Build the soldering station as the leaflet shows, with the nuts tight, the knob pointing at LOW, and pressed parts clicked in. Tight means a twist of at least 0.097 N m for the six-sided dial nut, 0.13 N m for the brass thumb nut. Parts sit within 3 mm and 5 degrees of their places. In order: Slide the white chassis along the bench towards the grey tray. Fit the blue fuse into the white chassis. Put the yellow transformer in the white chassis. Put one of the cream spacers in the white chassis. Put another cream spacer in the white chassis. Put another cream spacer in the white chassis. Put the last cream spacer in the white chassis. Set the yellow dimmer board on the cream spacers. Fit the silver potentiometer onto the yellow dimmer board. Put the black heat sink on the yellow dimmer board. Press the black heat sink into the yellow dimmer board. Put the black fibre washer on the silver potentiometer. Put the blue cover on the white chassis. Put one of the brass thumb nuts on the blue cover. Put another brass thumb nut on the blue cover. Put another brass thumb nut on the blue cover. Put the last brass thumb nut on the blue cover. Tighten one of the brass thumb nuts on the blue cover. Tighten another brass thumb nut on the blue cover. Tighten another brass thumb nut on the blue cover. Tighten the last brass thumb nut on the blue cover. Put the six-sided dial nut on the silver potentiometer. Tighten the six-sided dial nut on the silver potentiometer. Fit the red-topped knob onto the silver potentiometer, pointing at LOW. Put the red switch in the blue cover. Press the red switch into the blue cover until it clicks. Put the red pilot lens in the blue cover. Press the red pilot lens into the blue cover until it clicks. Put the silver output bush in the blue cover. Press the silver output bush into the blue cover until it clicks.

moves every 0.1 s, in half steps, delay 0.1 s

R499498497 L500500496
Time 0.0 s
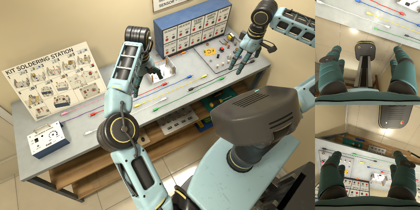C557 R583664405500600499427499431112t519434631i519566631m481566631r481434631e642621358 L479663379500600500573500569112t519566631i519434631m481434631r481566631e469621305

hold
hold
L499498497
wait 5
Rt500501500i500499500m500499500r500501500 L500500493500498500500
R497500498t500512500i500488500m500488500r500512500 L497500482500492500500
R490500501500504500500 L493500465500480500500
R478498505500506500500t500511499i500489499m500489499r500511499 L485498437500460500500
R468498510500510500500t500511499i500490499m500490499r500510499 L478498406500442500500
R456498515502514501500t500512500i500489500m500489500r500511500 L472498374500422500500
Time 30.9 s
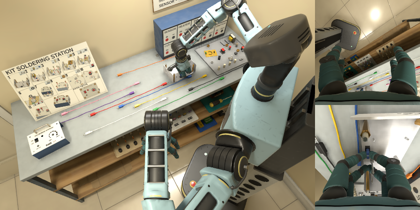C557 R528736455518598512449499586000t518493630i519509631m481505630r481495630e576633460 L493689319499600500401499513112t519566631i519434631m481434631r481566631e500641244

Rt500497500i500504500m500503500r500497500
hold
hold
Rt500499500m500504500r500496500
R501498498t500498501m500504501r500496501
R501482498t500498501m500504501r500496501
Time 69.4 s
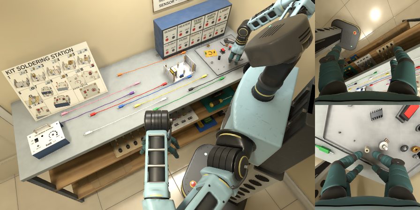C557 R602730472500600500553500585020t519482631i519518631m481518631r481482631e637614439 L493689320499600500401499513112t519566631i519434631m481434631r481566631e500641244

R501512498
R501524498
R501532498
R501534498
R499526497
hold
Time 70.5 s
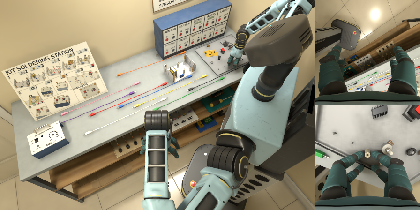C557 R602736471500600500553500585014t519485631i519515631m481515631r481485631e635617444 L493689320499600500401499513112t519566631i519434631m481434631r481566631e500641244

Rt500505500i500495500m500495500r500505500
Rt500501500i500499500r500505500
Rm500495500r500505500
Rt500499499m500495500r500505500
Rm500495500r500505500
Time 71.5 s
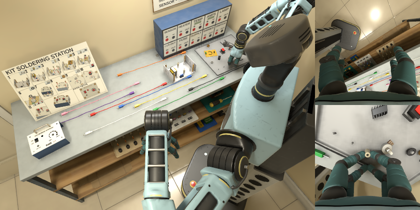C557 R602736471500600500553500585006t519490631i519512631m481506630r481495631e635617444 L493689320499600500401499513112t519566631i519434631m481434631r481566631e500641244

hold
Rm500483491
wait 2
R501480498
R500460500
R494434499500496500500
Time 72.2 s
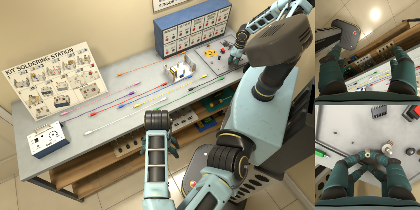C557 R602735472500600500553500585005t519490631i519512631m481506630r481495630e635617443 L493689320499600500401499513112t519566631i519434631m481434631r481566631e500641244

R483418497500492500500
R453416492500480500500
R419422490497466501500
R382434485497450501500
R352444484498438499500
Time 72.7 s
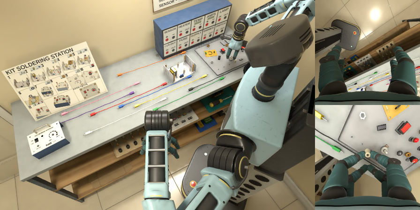C557 R594720471500600500542500591005t519490631i519512631m481506630r481495630e638612436 L493689319499600500401499513112t519566631i519434631m481434631r481566631e500641244

R330450481500428500500
R320454480499424502500
R322464479499426502500e433592604
R333478481499430502500e420606601
R357508484500440504500e410594583
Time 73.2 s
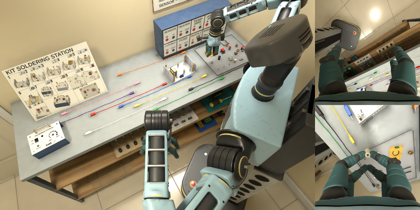C557 R561711468502600500494500600005t519490631i519512631m481506630r481495630e630622451 L493689320499600500401499513112t519566631i519434631m481434631r481566631e500641244

R385536488500454504500
R424556490497470505500
R456558491498482503500
R478544493
hold
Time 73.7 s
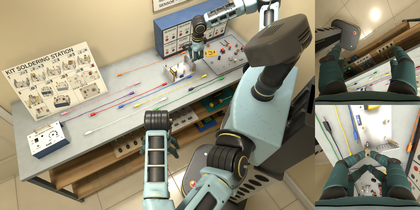C557 R542718466502600500468501595005t519490631i519512631m481506630r481495630e613632462 L493689320499600500401499513112t519566631i519434631m481434631r481566631e500641244

R498512499t500512495i500478489
R500504500501500503500
hold
hold
hold
R504504498502500501500
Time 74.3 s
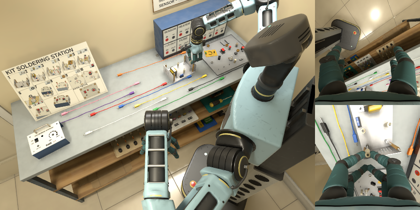C557 R541720466500600500467500594005t519490631i519511631m481506630r481495630e611633463 L493689320499600500401499513112t519566631i519434631m481434631r481566631e500641244

R504508498503500502500
R504512498505500503500
R504512498507500504500
R502510497
R502508497
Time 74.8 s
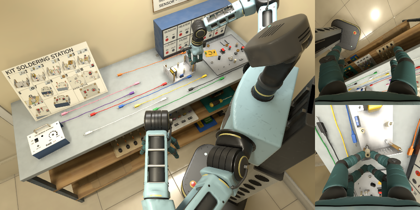C557 R542722465499600502467497594005t519490631i519511631m481506630r481495630e611634463 L493689320499600500401499513112t519566631i519434631m481434631r481566631e500641244

R501510498
R501510498
R501512498
R503514499
R503514499
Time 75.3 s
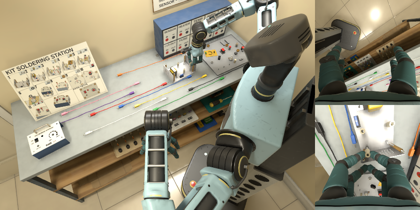C557 R542724465498600503467496594005t519490631i519511631m481506630r481495630e611634463 L493689320499600500401499513112t519566631i519434631m481434631r481566631e500641244

R503514499
R501514498
R501514498
R501514498
R501514498
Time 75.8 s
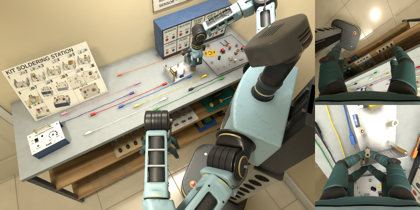C557 R542727465498600503467496594005t519490631i519511631m481506630r481495630e609634464 L493689320499600500401499513112t519566631i519434631m481434631r481566631e500641244

R503514499
R501514498
R503514499
R503512499
R501510498
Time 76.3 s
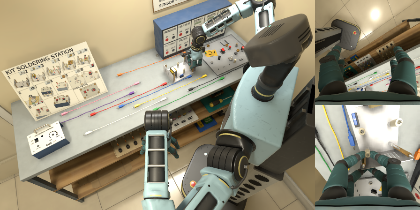C557 R542731465498600503467496594005t519490631i519511631m481506630r481495630e608635464 L493689320499600500401499513112t519566631i519434631m481434631r481566631e500641244

R501506498
R501504498
R501498498
hold
hold
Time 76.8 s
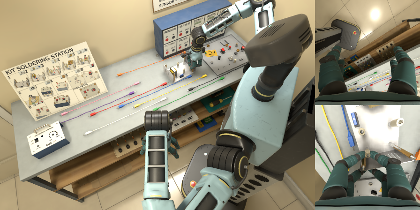C557 R542731465498600503467496594005t519490631i519511631m481506630r481495630e607635464 L493689319499600500401499513112t519566631i519434631m481434631r481566631e500641244

R503500499
hold
hold
Rt500508497i500484493m500488494r500512494
Rt500502499i500495498m500496498r500504498
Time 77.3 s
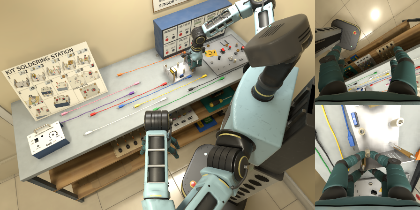C557 R542731465498600503467496594005t519490631i519511631m481506630r481495630e608635464 L493689319499600500401499513112t519566631i519434631m481434631r481566631e500641244

Rt500499500i500501500m500501500r500499500
Rt500497500i500504500m500503500r500497500
Rt500495500i500505500m500506500r500494500
Rt500493500i500506499m500508500r500491500
Rt500497500i500503499
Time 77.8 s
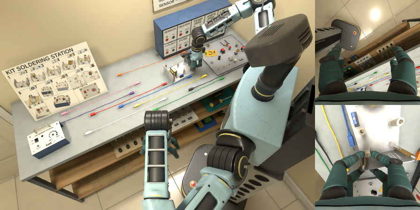C557 R542731465498600503467496594014t519485631i519516632m481510630r481490631e608635464 L493689320499600500401499513112t519566631i519434631m481434631r481566631e500641244

Ri500501500m500505501
R501494498i500499500r500497500
R501478498
R503456499m500501500
R506430499
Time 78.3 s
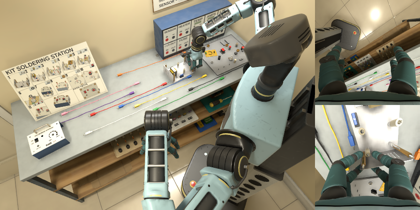C557 R542730465498600503467496594018t519483631i519517631m481516631r481483631e608635464 L493689320499600500401499513112t519566631i519434631m481434631r481566631e500641244

R515410502500504500500t500499500i500501500m500502500r500498500
R539406505500512500500e574506483
R569418510498522499500e589496471
R604446515498532499500t500499500e592454447
R637472519497542498500e589414421
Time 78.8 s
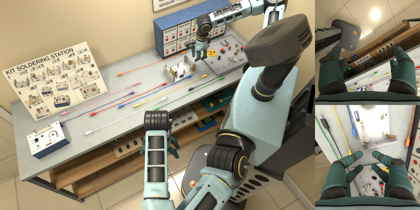C557 R548714467498600503474496596019t519482631i519518631m481518631r481482631e620635461 L493689320500600500401500513112t519566631i519434631m481434631r481566631e500641244

R664488524497550498500e587398398
R682494529497558498500
R693496531497562498500
R693502531497562501500
R683518527498558499500
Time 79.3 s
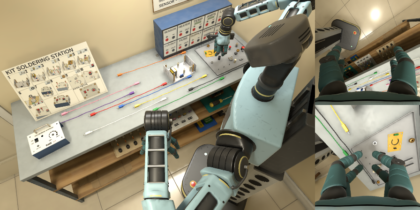C557 R580712472499600502508498600020t519482631i519518631m481518631r481481631e637618443 L493689319500600500401500513112t519566631i519434631m481434631r481566631e500641244

R666538525498552499500
R638564520498544499500
R607582517499534497500
R569582510499522497500
R539570505
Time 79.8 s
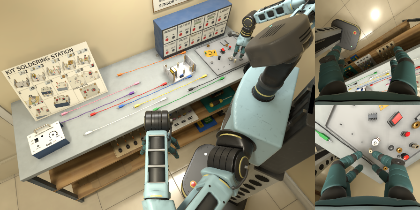C557 R608722476499600500538501593020t519482631i519518631m481518631r481481631e644615432 L493689319499600500401499513112t519566631i519434631m481434631r481566631e500641244

R519546500
hold
hold
hold
hold
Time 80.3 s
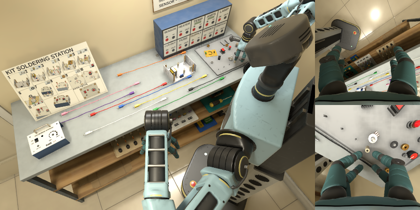C557 R611729477500600500541500591020t519482631i519518631m481518631r481481631e643618436 L493689320499600500401499513112t519566631i519434631m481434631r481566631e500641244

R502502501
R502512501
R502524501
R501532498
R501534498
R501526498
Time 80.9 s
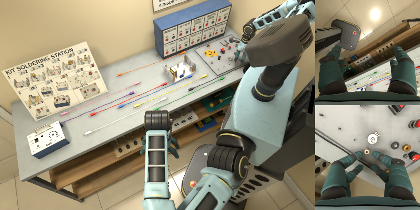C557 R612733477500600500541500591020t519482631i519518631m481518631r481481631e643619438 L493689320499600500401499513112t519566631i519434631m481434631r481566631e500641244

hold
hold
Rt500505500i500495500m500494500r500505500
hold
Rt500505500i500495500m500494500r500505500
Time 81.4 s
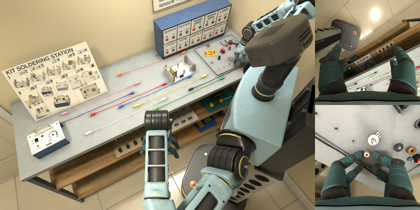C557 R612736477500600500541500591018t519483631i519517631m481517631r481482631e642621440 L493689320499600500401499513112t519566631i519434631m481434631r481566631e500641244

Rt500505500i500495500m500494500r500505500
Rt500505500i500495500m500494500r500505500
Rt500500499i500499500m500494500r500505500
Rt500499500m500494500r500505500
Ri500500499r500505500
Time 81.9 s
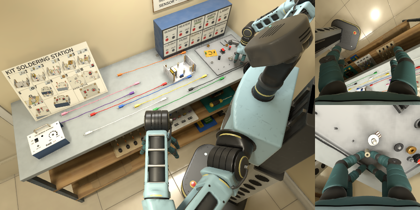C557 R612736477500600500541500591008t519488632i519513632m481508631r481490631e642621440 L493689320499600500401499513112t519566631i519434631m481434631r481566631e500641244

Ri500498499m500499499r500503500
Rt500506498i500491497m500492496r500507497
Rt500511495i500484493m500485491r500514492
Rt500513494i500480491m500480489r500518490
Rr500517490
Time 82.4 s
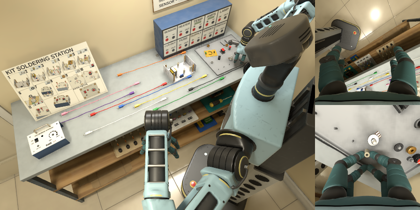C557 R612736477500600500541500591006t519488631i519511631m481505631r481493631e642621440 L493689320499600500401499513112t519566631i519434631m481434631r481566631e500641244

Ri500480491
hold
hold
R501482498
R498464499
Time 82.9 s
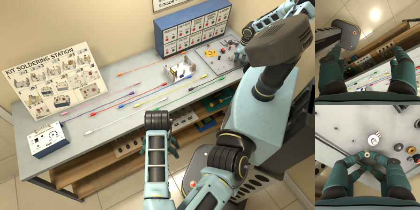C557 R612736477500600500541500591005t519489630i519510631m481504631r481494630e642621440 L493689320499600500401499513112t519566631i519434631m481434631r481566631e500641244

R488446500500496500500
R472438499500490500500
R443446500500476500500
R414458503500464500500
R379470505500448500500
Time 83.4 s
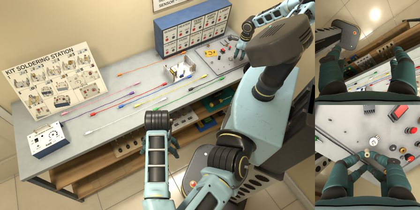C557 R608727477500600500536500593005t519489630i519510631m481504631r481494630e643617436 L493689319499600500401499513112t519566631i519434631m481434631r481566631e500641244

R352476507500438500500
R330476508500428500500
R317474506500422500500
R310474507501420503500
R310474507501418503500
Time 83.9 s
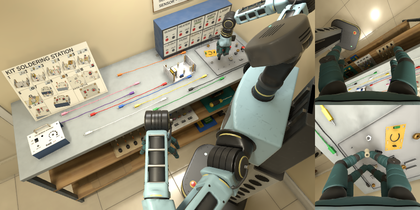C557 R579721479501600500494500600005t519489630i519510631m481504631r481494630e636626449 L493689320499600500401499513112t519566631i519434631m481434631r481566631e500641244

R319474507501424503500
R335478508501430503500e385746553
R359486507501442503500e374706525
R382496504501452503500i500480490
R414510498502464501500
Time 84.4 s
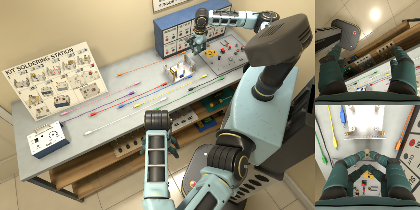C557 R544717481500600499446501584005t519489630i519510631m481504631r481494630e619666464 L493689320499600500401499513112t519566631i519434631m481434631r481566631e500641244

R444522496503476499500
R472522496
hold
hold
hold
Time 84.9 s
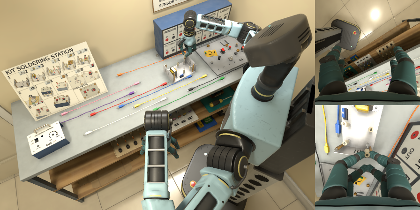C557 R532720481501600500432500574005t519489630i519510631m481504631r481494630e606677464 L493689319499600500401499513112t519566631i519434631m481434631r481566631e500641244

hold
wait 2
R501500498501500503500
R501506498501500506500
R502510497503500507500
R504512498503500507500
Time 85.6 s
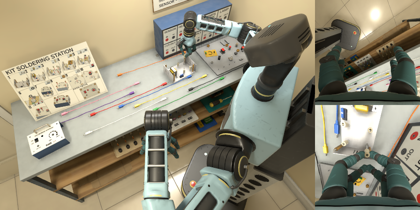C557 R532721481499600501432499573005t519489630i519510631m481504631r481494630e606677464 L493689320499600500401499513112t519566631i519434631m481434631r481566631e500641244

R503510499
R501508498t500511496i500479489
R501508498
R501510498
R501512498
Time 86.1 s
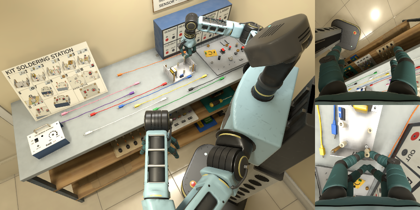C557 R532723481496600502432496573005t519488631i519510631m481504631r481494630e608677463 L493689320499600500401499513112t519566631i519434631m481434631r481566631e500641244

R501514498
R501514498
R501514498
R501514498
R503514499
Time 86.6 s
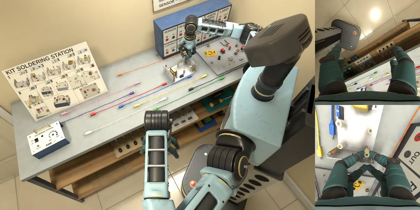C557 R532726481496600502432496573005t519488631i519510631m481504631r481494630e608678463 L493689320499600500401499513112t519566631i519434631m481434631r481566631e500641244

R503514499
R503514499
R501514498
R501514498
R501514498
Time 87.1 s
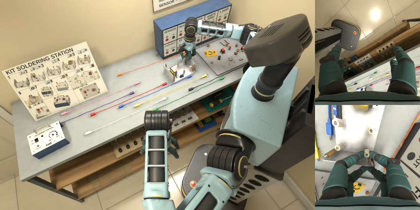C557 R532729481496600502432496573005t519488631i519510631m481504631r481494630e609679463 L493689320499600500401499513112t519566631i519434631m481434631r481566631e500641244

R501512498
R503510499
R503506499
R501504498
hold
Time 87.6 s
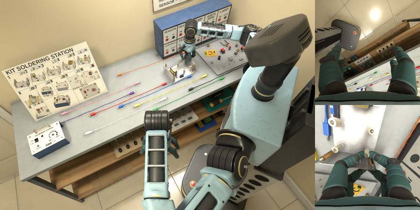C557 R532731481496600502432496573005t519488631i519510631m481504631r481494630e609679463 L493689320499600500401499513112t519566631i519434631m481434631r481566631e500641244

R501498498
hold
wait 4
Rt500506498i500490496m500490496r500509496
Rt500501500i500499500m500499500r500499500
Rt500498500i500502500m500502500r500498500
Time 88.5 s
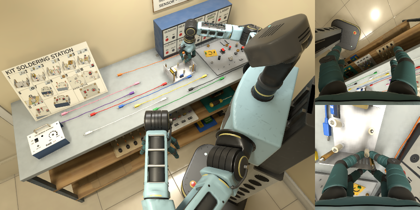C557 R532731481496600502432496573005t519488631i519510631m481504631r481493630e609679463 L493689320499600500401499513112t519566631i519434631m481434631r481566631e500641244

Rt500496500i500504500m500504500r500496500
Rt500494500i500505500m500510500r500493500
Ri500505500m500510500r500493500
Rt500499500i500503500
hold
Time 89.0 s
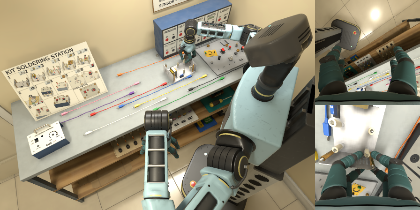C557 R532731481496600502432496573017t519482631i519515631m481513631r481486631e609679463 L493689320499600500401499513112t519566631i519434631m481434631r481566631e500641244

R503488499
R503470499t500501500r500499500
R504444500499498502500
R508416503500496500500
R527406514500482500500t500489500i500512500m500512500r500488500
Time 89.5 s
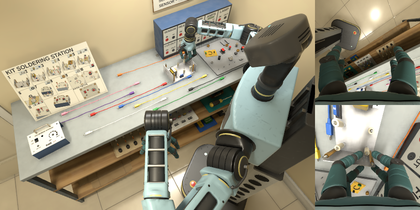C557 R532727481496600502432496573017t519483631i519517631m481516631r481484631e609678463 L493689320499600500401499513112t519566631i519434631m481434631r481566631e500641244

R554410531499462497500t500477500i500524500m500524500r500476500
R589432553499440497500t500477500i500523500m500524500r500477500
R619460570499418497500r500484500
R636494580500406496500
R640524585500398496500
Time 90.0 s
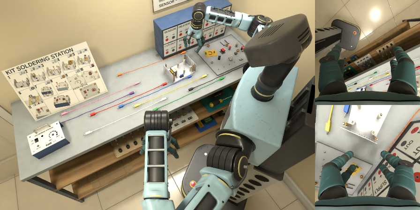C557 R544713488496600500414497552063t519460632i519539632m481539631r481461631e618666464 L493689320500600500401500513112t519566631i519434631m481434631r481566631e500641244

R632556580500406496500
R614582571502418497500
R588592552502440497500
R555586532504464498500
R529564514
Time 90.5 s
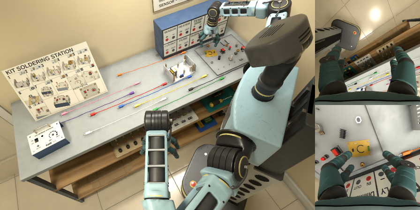C557 R568724503499600498400499494067t519458632i519541631m481542631r481458631e628646461 L493689320499600500401500513112t519566631i519434631m481434631r481566631e500641244

R512538503
hold
R501506498500498500500
hold
hold
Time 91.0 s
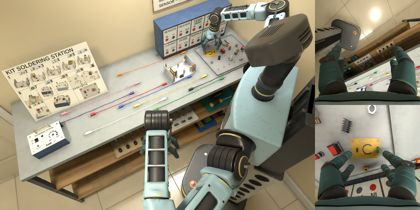C557 R572732505499600500401499487067t519458632i519541631m481542631r481458631e627648461 L493689320499600500401499513112t519566631i519434631m481434631r481566631e500641244

hold
hold
hold
R500498496
hold
R500496496
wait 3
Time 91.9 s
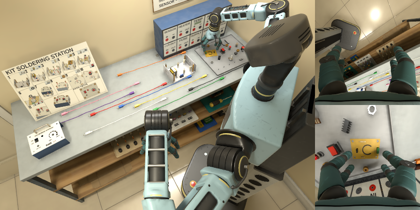C557 R571732505499600499401499486067t519458632i519541631m481542631r481458631e627648461 L493689320499600500401499513112t519566631i519434631m481434631r481566631e500641244

R500510500
R500522500501502498500
R500532500
R500534500503502499500
hold
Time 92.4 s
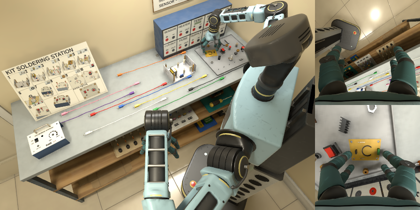C557 R571736505500600499401500487067t519458632i519541631m481542631r481458631e627650462 L493689320499600500401499513112t519566631i519434631m481434631r481566631e500641244

R501512498
hold
Rt500504500i500496500m500495500r500505500
hold
Rt500504500i500496500
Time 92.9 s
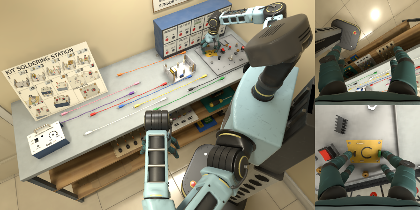C557 R571738505500600500401500487064t519460632i519540631m481540631r481460631e627652462 L493689320499600500401499513112t519566631i519434631m481434631r481566631e500641244

Rt500499500i500495500m500495500r500505500
Ri500500499m500495500r500505500
Rm500495500r500505500
Ri500501500m500495500r500505500
Rm500495500r500505500
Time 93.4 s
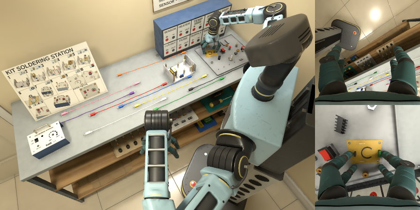C557 R571738505500600500401500487062t519460632i519538631m481534631r481467631e627652462 L493689320499600500401499513112t519566631i519434631m481434631r481566631e500641244

Rm500495500r500505500
Rm500495500r500505500
Rm500494500r500506500
Rm500494500r500506500
Rm500494500r500506500
